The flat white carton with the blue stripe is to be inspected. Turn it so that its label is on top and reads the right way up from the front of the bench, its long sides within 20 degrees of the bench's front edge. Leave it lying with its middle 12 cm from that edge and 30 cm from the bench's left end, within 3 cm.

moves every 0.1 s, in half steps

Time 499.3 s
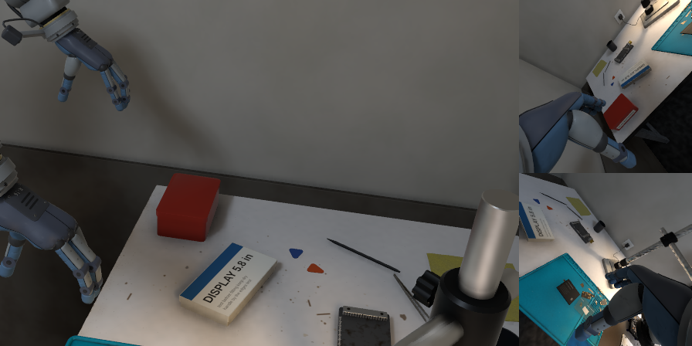C530 R450621395500600500599500488080t513490603i518589604m503590605r489590602e360529373 L436619507500600500401500512081t513510603i518411604m503411605r489410602e367531458

R498498499 L498498499
Lt500501500i500498500
Lt500507497i500492496m500495498r500498499
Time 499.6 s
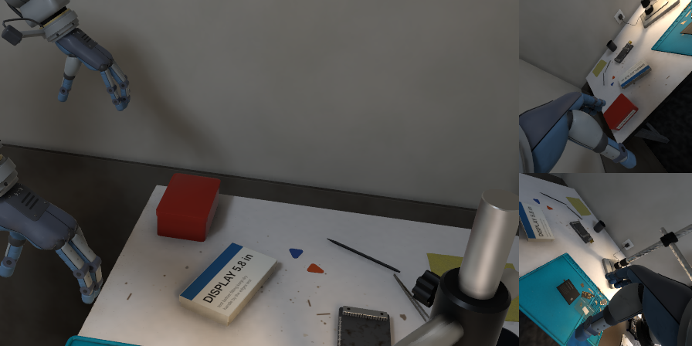C530 R450621395500600500599500488080t513490603i518589604m503590605r489590602e360529373 L436619507500600500401500512081t513511603i518411604m503410605r489410602e367531458

Lt500514493i500486492m500490494r500492496
Lt499517489i500481487m500482488r500488493
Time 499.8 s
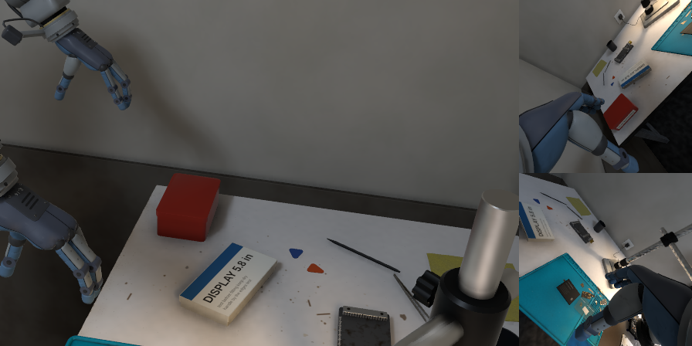C530 R450621395500600500599500488080t513490603i518589604m503590605r489590602e360529373 L436619507500600500401500512081t513519600i518404601m503404602r489406600e367531458

Lt500515488i500485489m500486490r500482487
Lt499509491i500490491m500491493r500487490
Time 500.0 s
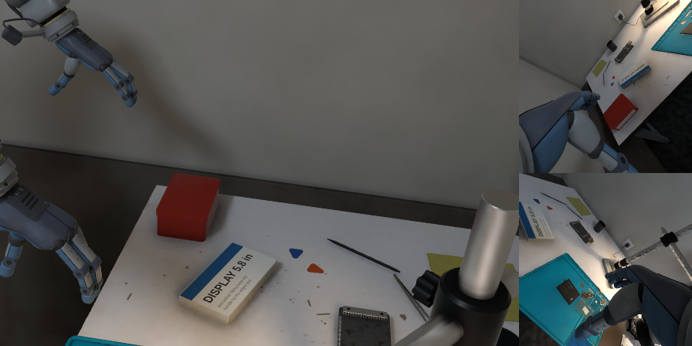C530 R450621395500600500599500488080t513490603i518589604m503590605r489590602e360529373 L436619507500600500401500512081t512529592i518393593m503394595r489395593e367531458

Lt501504495m500494495
Lr500496497
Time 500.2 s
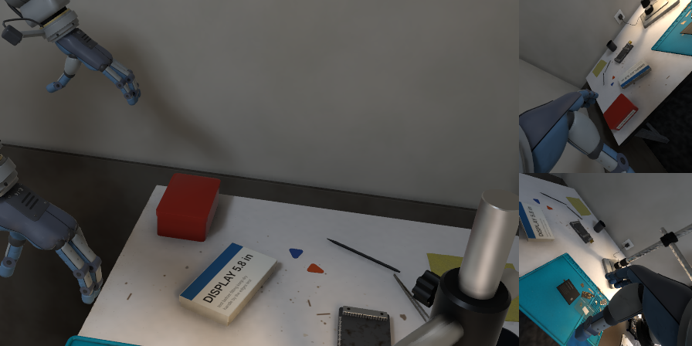C530 R450621395500600500599500488080t513490603i518589604m503590605r489590602e360529373 L436619507500600500401500512081t513531589i518390590m503391592r489391589e367531458

Li500501501m500499500r500501500
L505502495t500493507i500513509m500512509r500512509
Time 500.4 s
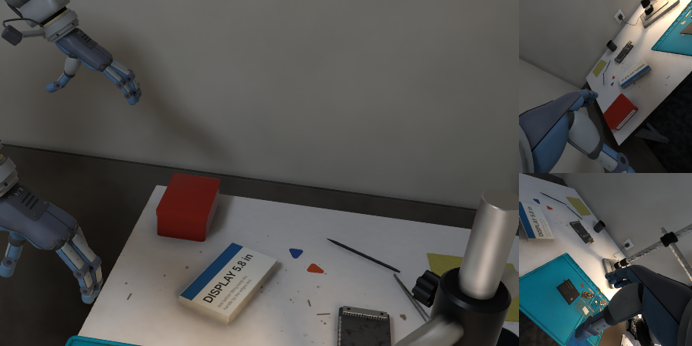C530 R450621395500600500599500488080t513490603i518589604m503590605r489590602e360529373 L436619507500600500401500512081t513531589i518390590m503390591r489390589e367531458

L516508486500502500500t499488509m500512509r500512509
L537516471500506500500t500489509i500507505m500506505r500507506
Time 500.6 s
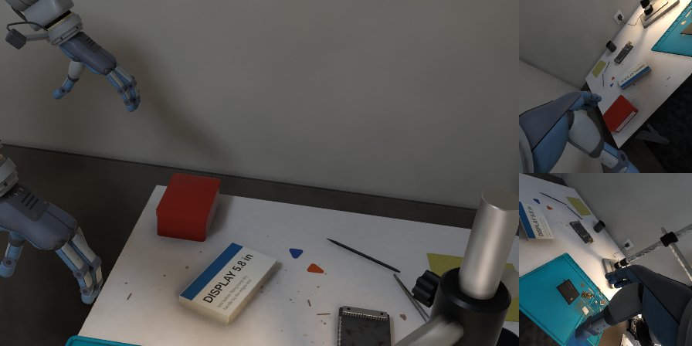C530 R450621395500600500599500488080t513490603i518589604m503590605r489590602e360529373 L439620505500600500401500513081t513523596i518401598m503400599r489400596e368532459

L557524458501510498500t500494504r500504502
L570530451501512498500t500495502i500506502m500503500
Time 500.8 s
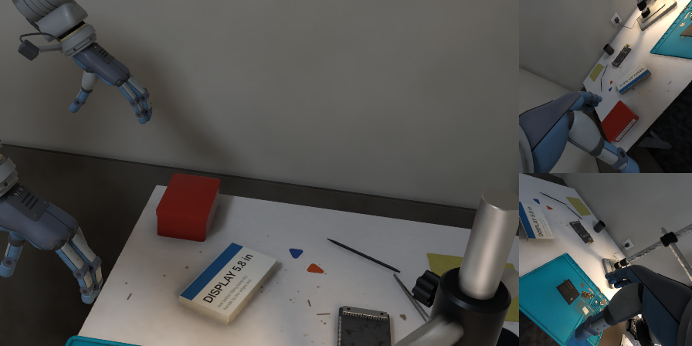C530 R450621395500600500599500488080t513490603i518589604m503590605r489590602e360529373 L446624500500600500402500517081t513519599i518400598m503399599r489401597e370532461

L575536446501512498500t500506496i500502502m500503502
L577538444501512498500t500501499
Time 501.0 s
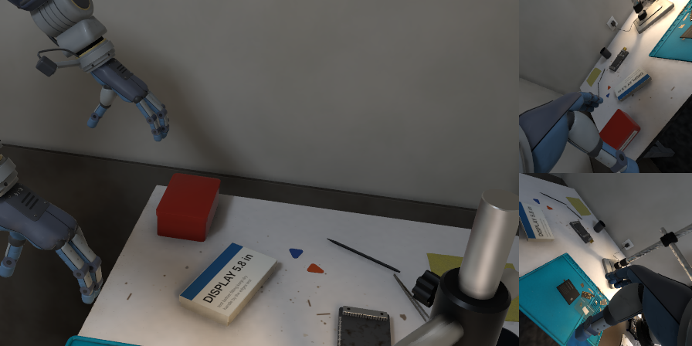C530 R450621395500600500599500488080t513490603i518589604m503590605r489590602e360529373 L455628494500600500402500522081t513521597i518403600m503402600r489402597e374534464

L576540442500512500500t500497501i500499499m500499500
L575542444500512500500t501478507i500512503m500507501
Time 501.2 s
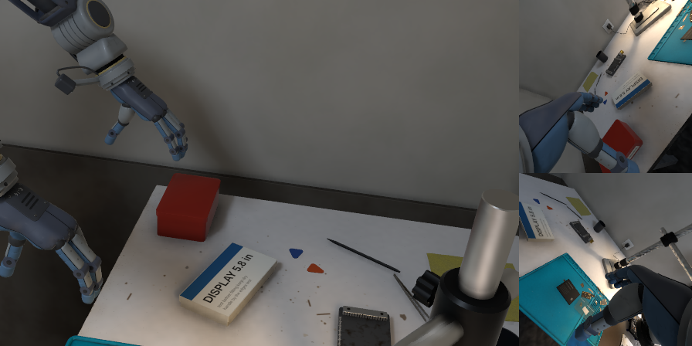C530 R450621395500600500599500488080t513490603i518589604m503590605r489590602e360529373 L463632488500600500404500526081t513518598i518404600m503402600r489402597e379536467

L575544446501512498500t500501500i500500499m500501500
L575546446501512498500t500497502i500502501m500502501
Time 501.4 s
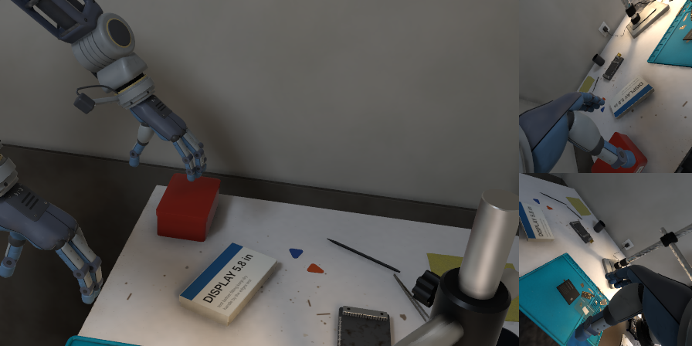C530 R450621395500600500599500488080t513490603i518589604m503590605r489590602e360529373 L471637482500600500405500531081t513512601i518408601m503405601r489402597e385540471

L572548447499512498500t500485503i500508503m500505502
L570552449499512498500t502465504i499520505m500511502
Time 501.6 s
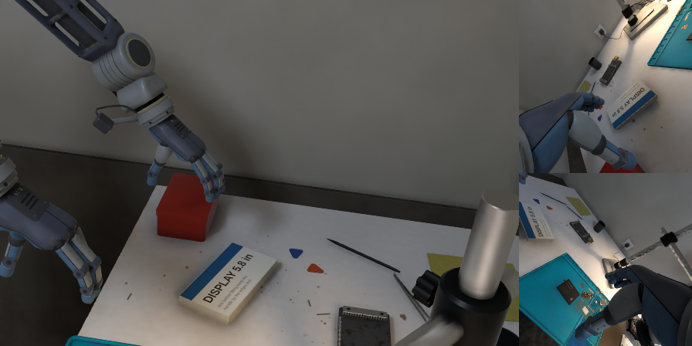C530 R450621395500600500599500488080t513490603i518589604m503590605r489590602e360529373 L479643477501600499406501535081t513506603i518412603m503407602r489402597e392544473

L570556451501512498500t500503499i500496499m500498500
L565562451501512498500t500520494i500487496m500493498
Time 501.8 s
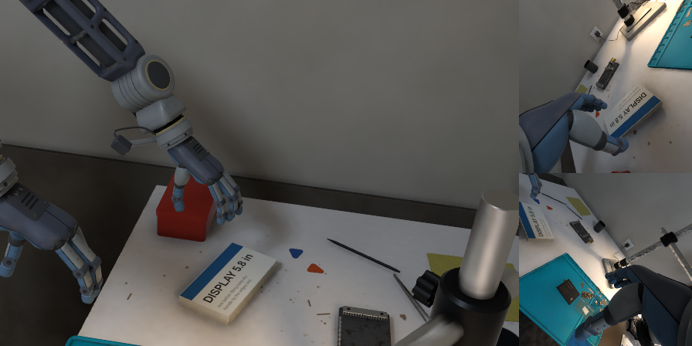C530 R450621395500600500599500488080t513490603i518589604m503590605r489590602e360529373 L487649471501600500408501539074t514498605i517414604m503409603r489402597e400549475

L560566454501512498500
L552568460501510498500
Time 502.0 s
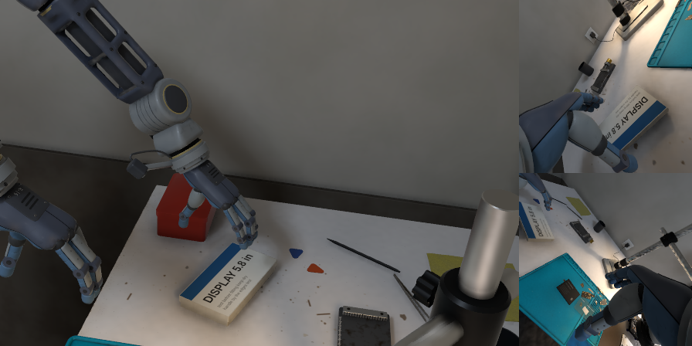C530 R450621395500600500599500488080t513490603i518589604m503590605r489590602e360529373 L493657467501600500410501543081t513516600i517404600m503403601r489402597e408555477

L544568468500510500500
L529556479500508500500
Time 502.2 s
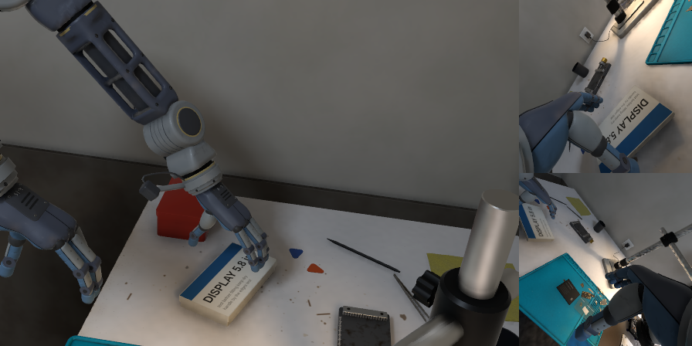C530 R450621395500600500599500488080t513490603i518589604m503590605r489590602e360529373 L497664464501600499411501546081t513518599i517403600m503402601r489402597e414561478

L516540488
L507520496499502498500
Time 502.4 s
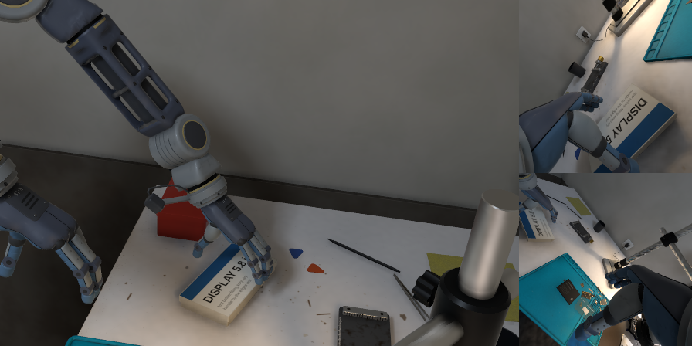C530 R450621395500600500599500488080t513490603i518589604m503590605r489590602e360529373 L499668463501600499412501547081t513519599i517403600m503402600r489402597e417565479

hold
hold
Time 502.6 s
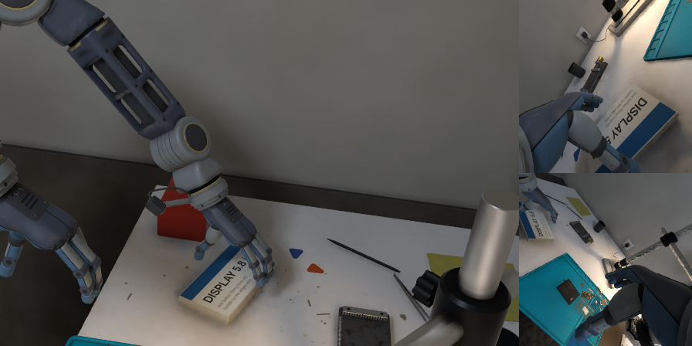C530 R450621395500600500599500488080t513490603i518589604m503590605r489590602e360529373 L499668463502600499412502548081t513519599i517403600m503402600r489402597e417567480

L496498499
hold
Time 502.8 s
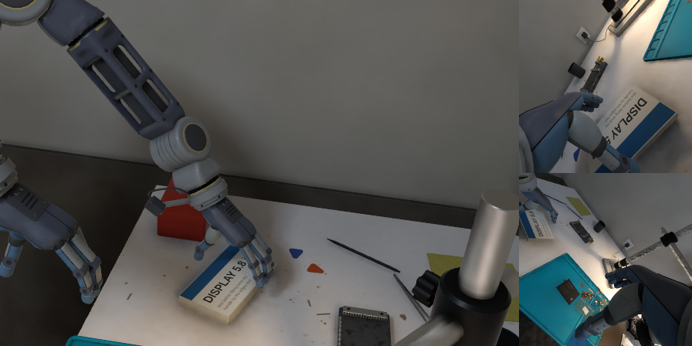C530 R450621395500600500599500488080t513490603i518589604m503590605r489590602e360529373 L499669463502600499412502548081t513519599i517403600m503402600r489402597e417567480

L496500499t500499501i500502501r500501501
L494510500502500501500t500494503i500505502m500501501
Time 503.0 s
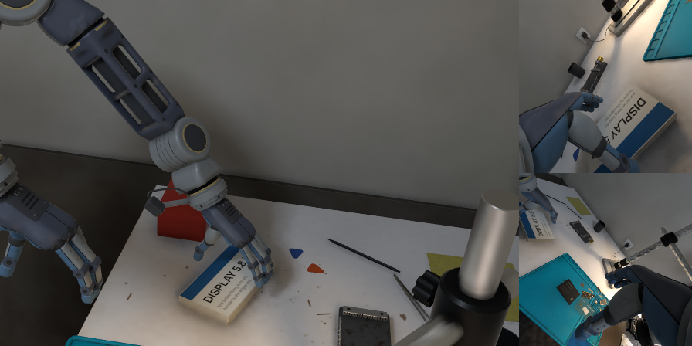C530 R450621395500600500599500488080t513490603i518589604m503590605r489590602e360529373 L499669463502600499412502548081t513519599i517403600m503402600r489402597e417567480

L491522502t500496502i500504502m500504502r500503503
L493528502i500503501m500501500r500503502
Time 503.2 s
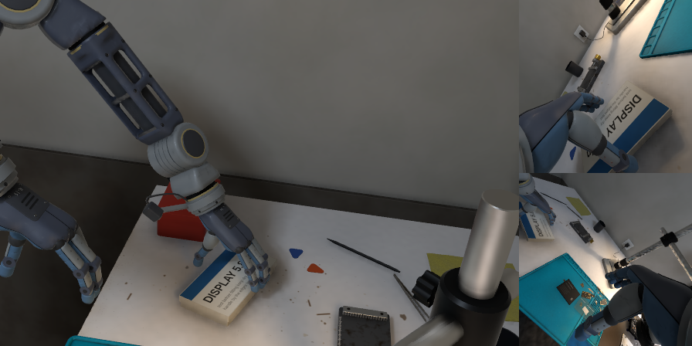C530 R450621395500600500599500488080t513490603i518589604m503590605r489590602e360529373 L498672463501600500412501547081t513515601i517407602m503404602r489404599e418568481

L496528501t500493502i500505502m500502500
L498520499t500500499i500501500
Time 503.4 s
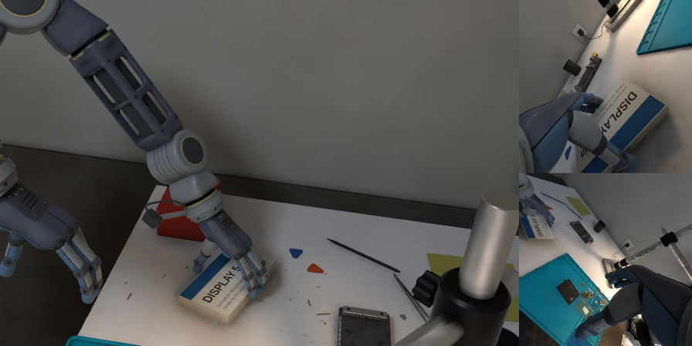C530 R450621395500600500599500488080t513490603i518589604m503590605r489590602e360529373 L498675463501600500412501548081t513512602i517408602m503405601r489405600e418570483

L498512501t500495501i500504501m500502501r500505502
Lt500491503i500506502m500504502
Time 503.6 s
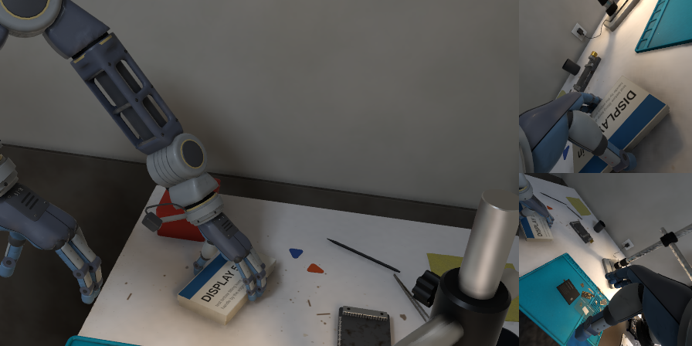C530 R450621395500600500599500488080t513490603i518589604m503590605r489590602e360529373 L498676463501600500412501548081t513511601i517409602m503406602r490408601e419572484

Lt500488503i500507502r500504502
Li500507502m500504501
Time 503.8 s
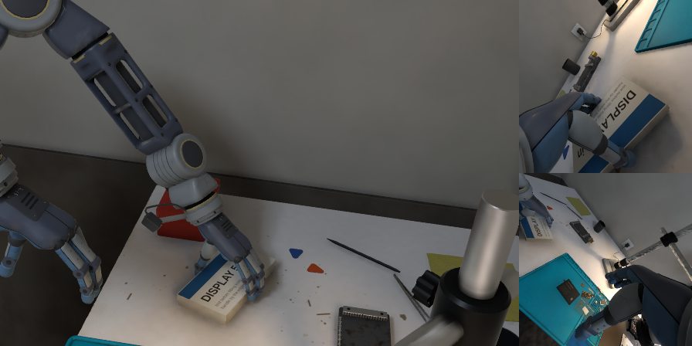C530 R450621395500600500599500488080t513490603i518589604m503590605r489590602e360529373 L498676463502600500412502548081t513509603i517410602m503408603r490410602e419572484

Lt500489502i500508503m500503501r500502501
Lt500489502r500503501
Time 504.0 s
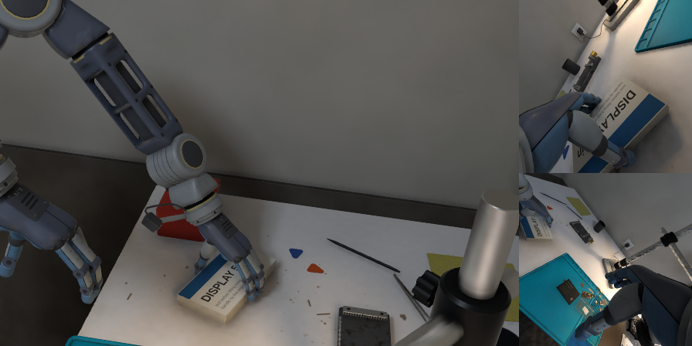C530 R450621395500600500599500488080t513490603i518589604m503590605r489590602e360529373 L498676463501600500412501548081t513509602i517409603m503409603r490410602e419572484

Li500509503m500502501
Lt500488502i500510503m500502501r500503501
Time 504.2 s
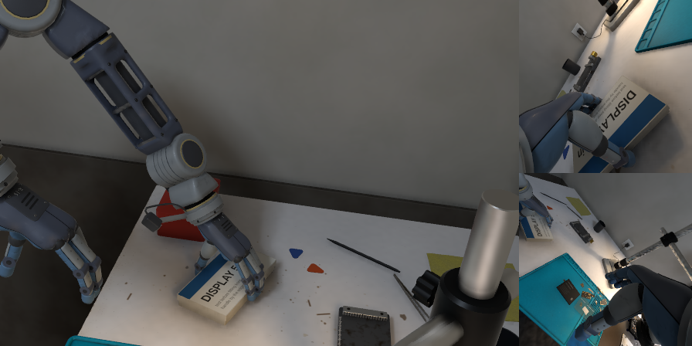C530 R450621395500600500599500488080t513490603i518589604m503590605r489590602e360529373 L498676463502600500412502548081t513509602i518409603m503410604r490410602e419572484

L498496499
L498488499
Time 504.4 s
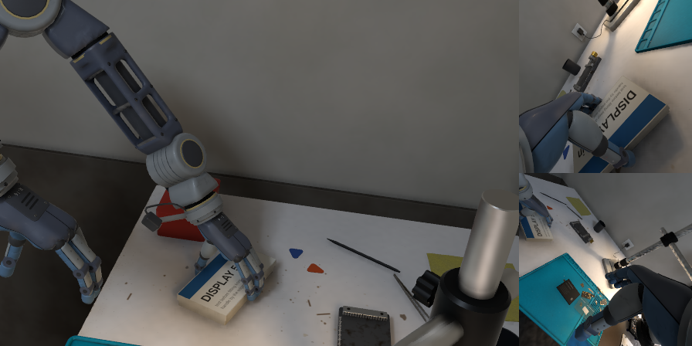C530 R450621395500600500599500488080t513490603i518589604m503590605r489590602e360529373 L498676463502600499412502548081t513509602i518410603m503410604r490411602e419572484

L498474499
L498462499
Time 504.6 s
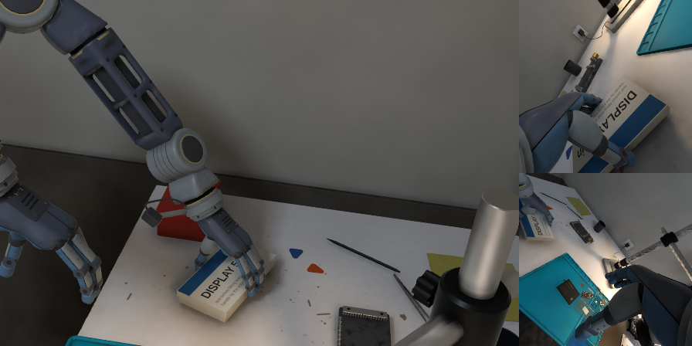C530 R450621395500600500599500488080t513490603i518589604m503590605r489590602e360529373 L498673463501600499412502548081t513509602i518410603m503410604r490411602e418570483

L498466499
L498482499
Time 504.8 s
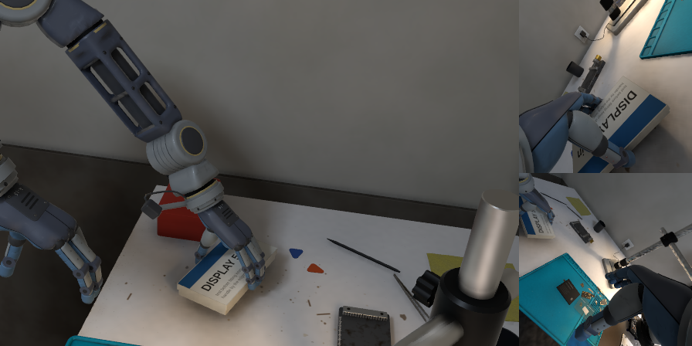C530 R450621395500600500599500488080t513490603i518589604m503590605r489590602e360529373 L498670463502600500412502548081t513509602i518410603m503410604r490411602e417567482

hold
hold
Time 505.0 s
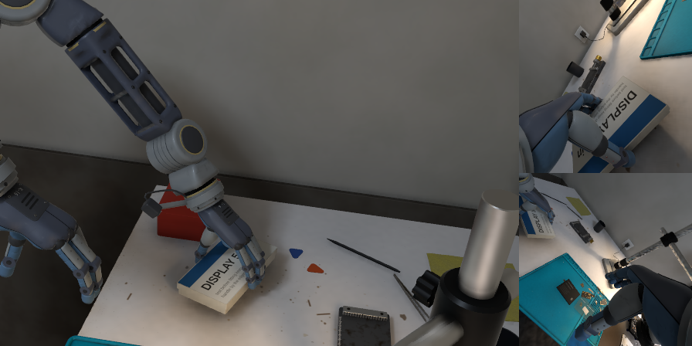C530 R450621395500600500599500488080t513490603i518589604m503590605r489590602e360529373 L498670463501600500412501548081t513509602i518410603m503410604r490411602e417567481

hold
hold
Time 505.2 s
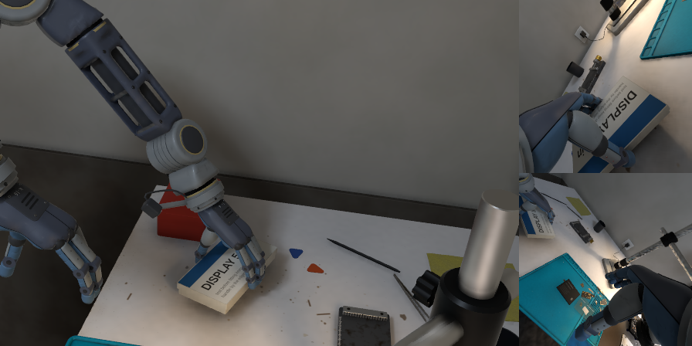C530 R450621395500600500599500488080t513490603i518589604m503590605r489590602e360529373 L498670463501600500412501548081t513509602i518410603m503410604r490411602e417567481

L498496499
hold
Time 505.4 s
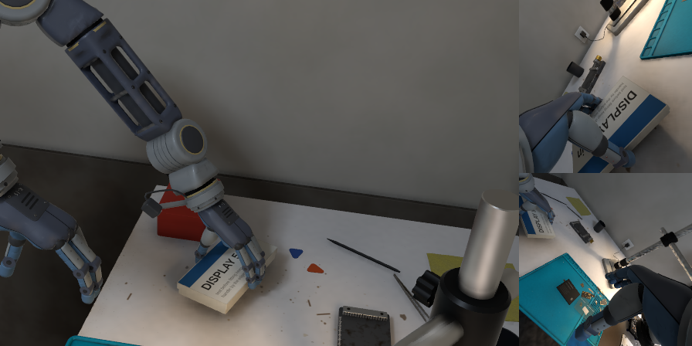C530 R450621395500600500599500488080t513490603i518589604m503590605r489590602e360529373 L498670463501600500412501548081t513509602i518410603m503410604r490411602e417567481

hold
L498496499500502500500
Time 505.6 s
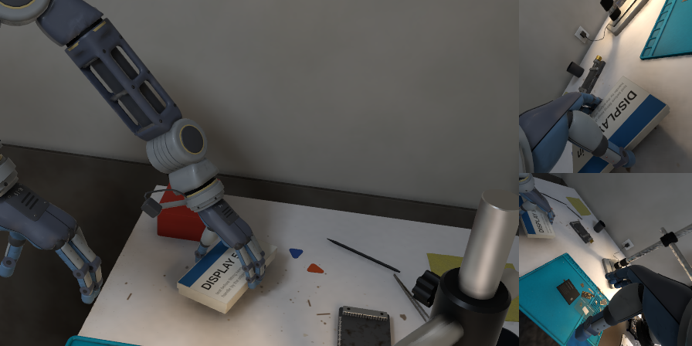C530 R450621395500600500599500488080t513490603i518589604m503590605r489590602e360529373 L498670463501600500412501548081t513509602i518410603m503410604r490411602e417567481

L496496499500510500500
L494496500500520500500
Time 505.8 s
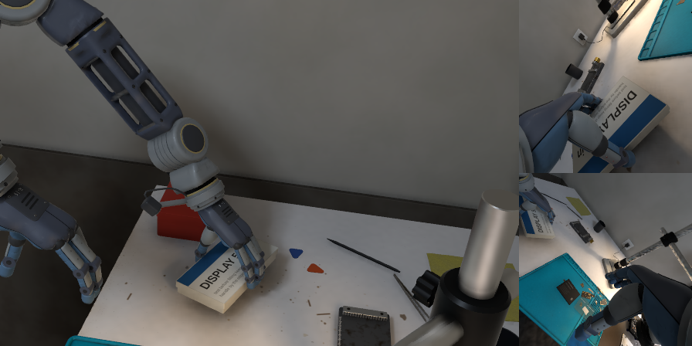C530 R450621395500600500599500488080t513490603i518589604m503590605r489590602e360529373 L497669463501600499415501552081t513509602i518410603m503410604r490411602e417567481

L489498501500536500500
L487498501500548500500
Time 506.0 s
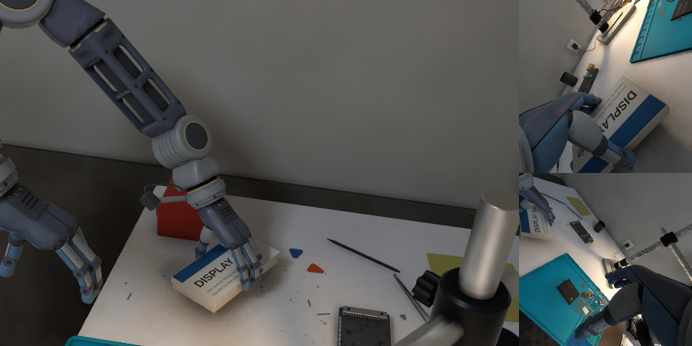C530 R450621395500600500599500488080t513490603i518589604m503590605r489590602e360529373 L496669463501600499423501564081t513509602i518410603m503410604r490411602e417568483

L487498503500556500500
L485498502500560500500e514526508
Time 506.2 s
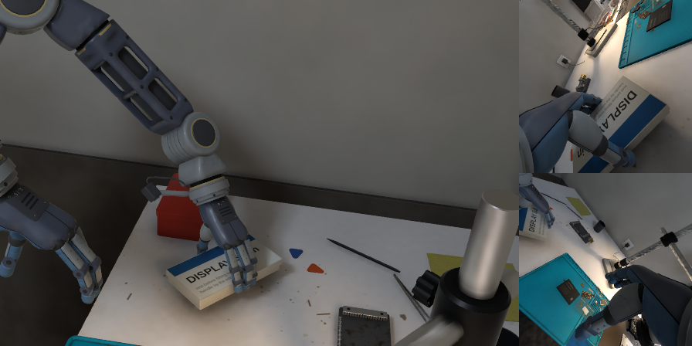C530 R450621395500600500599500488080t513490603i518589604m503590605r489590602e360529373 L495669464501600499438501579081t513509602i518410603m503410604r490411602e418571484

L485498502500562500500e518528503
L485498500500562500500
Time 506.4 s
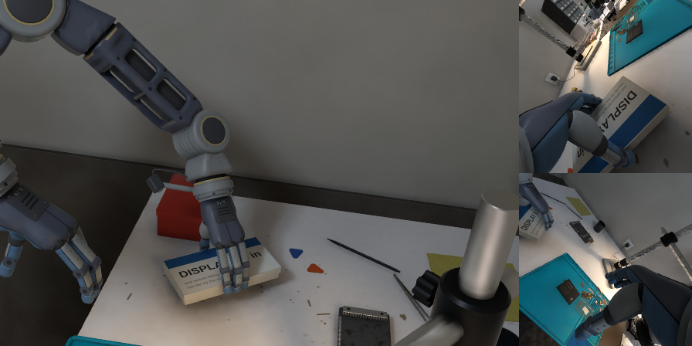C530 R450621395500600500599500488080t513490603i518589604m503590605r489590602e360529373 L494670464501600499458501591081t513509602i518410603m503410604r490411602e420574485

L485498500500560500500
L485496502500560500500
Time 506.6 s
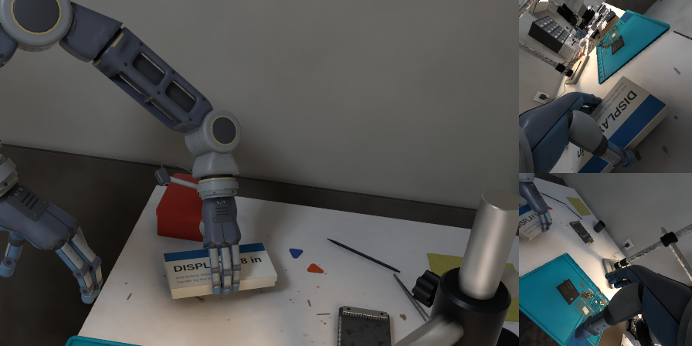C530 R450621395500600500599500488080t513490603i518589604m503590605r489590602e360529373 L492670464501600499479501598081t513509602i518410603m503410604r490411602e422577485

L485496502500562500500
L485498500500562500500
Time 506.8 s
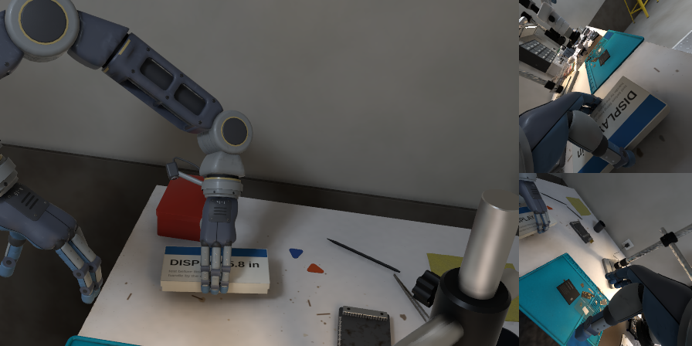C530 R450621395500600500599500488080t513490603i518589604m503590605r489590602e360529373 L491669464501600499502501600081t513509602i518410603m503410604r490411602e424581485

L485498500500560500500
L484498500500560500500
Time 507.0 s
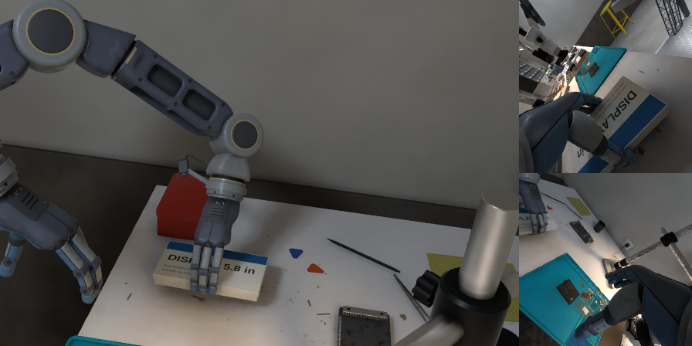C530 R450621395500600500599500488080t513490603i518589604m503590605r489590602e360529373 L490669464500600498519502598081t513509602i518410603m503410604r490411602e427584483

L483496502500560500500
L485496500500560500500
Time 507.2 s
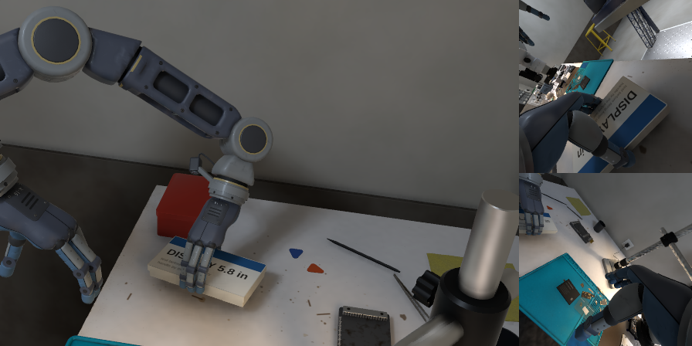C530 R450621395500600500599500488080t513490603i518589604m503590605r489590602e360529373 L488669464500600498545502589081t513509602i518410603m503410604r490411602e429587482

L485498500502560501500
L485498500502562501500
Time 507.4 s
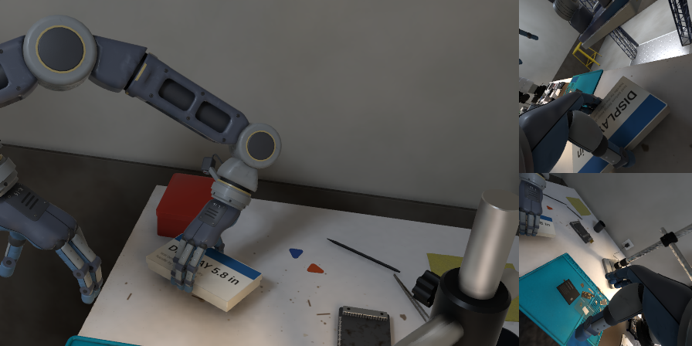C530 R450621395500600500599500488080t513490603i518589604m503590605r489590602e360529373 L486669464500600499564501577081t513509602i518410603m503410604r490411602e432589479

L485498502500562500500
L485498502500560500500
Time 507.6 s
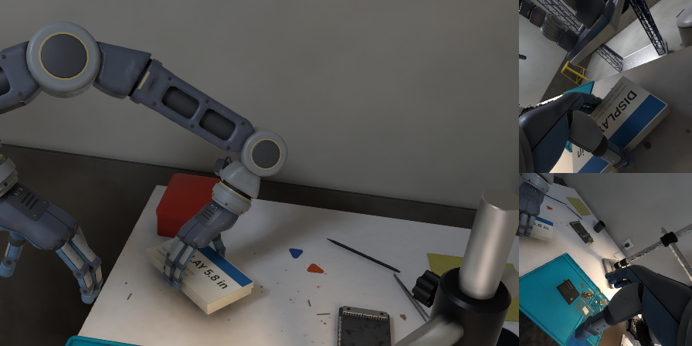C530 R450621395500600500599500488080t513490603i518589604m503590605r489590602e360529373 L485670465499600499580501560081t513509602i518410603m503410604r490411602e434590476

L485498502500560500500
L485496500500560500500
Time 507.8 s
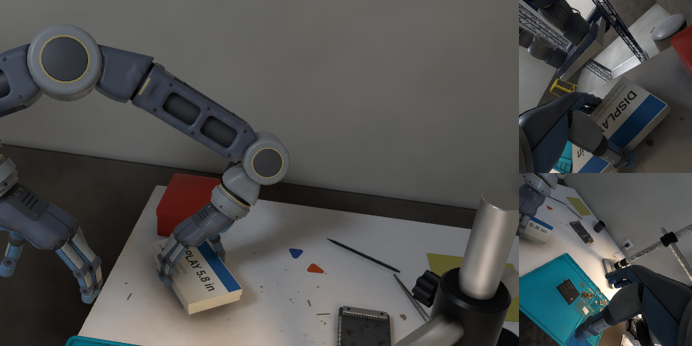C530 R450621395500600500599500488080t513490603i518589604m503590605r489590602e360529373 L483670465499600499591502541081t513509602i518410603m503410604r490411602e435591474

L485496500502560501500
L485498500502560501500
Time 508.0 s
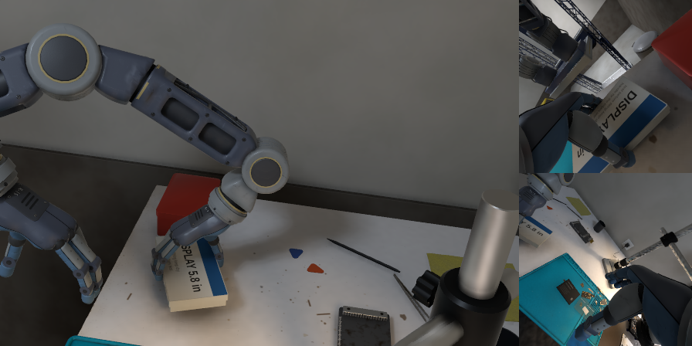C530 R450621395500600500599500488080t513490603i518589604m503590605r489590602e360529373 L482669465499600499597502525081t513509602i518410603m503410604r490411602e436589472

L485504500500556500500i498510503
L487510501500548500500e499500504
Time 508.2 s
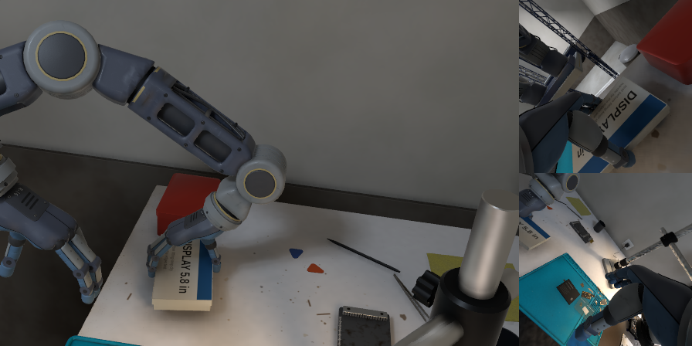C530 R450621395500600500599500488080t513490603i518589604m503590605r489590602e360529373 L481670465498600500600502499081t513509602i517410603m503410604r489411602e436588470

L489518501500534500500e499516520
L493522502500522500500e500526523
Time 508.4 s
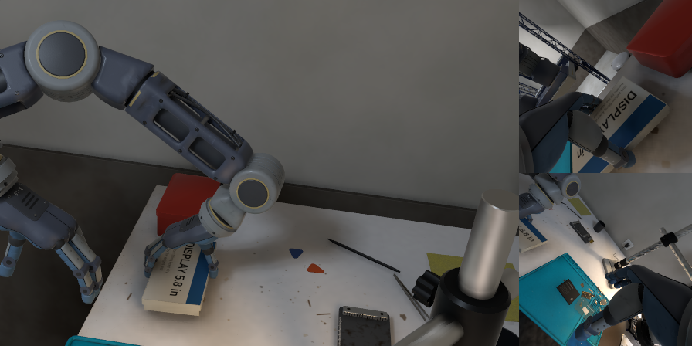C530 R450621395500600500599500488080t513490603i518589604m503590605r489590602e360529373 L480673465498600500599502488081t513509602i516409603m503410604r489411602e436589472

L496520499500512500500e500522515
L498514499e503514505
